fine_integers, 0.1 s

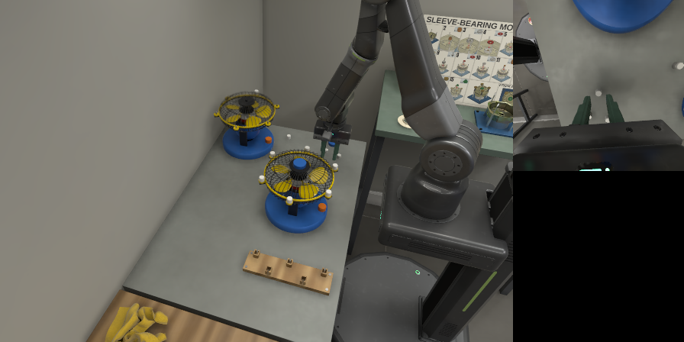R 357 -153 60, 0 0 -100, 100 0 0, 28. Base. Camera 287 779 862, 24 -68 -69, -95 -31 -2
35736,-15339,5980,22173,22202,-22,2781,0,0,0

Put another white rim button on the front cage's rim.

35685,-15259,5313,22192,22221,-16,2781,-5,0,1
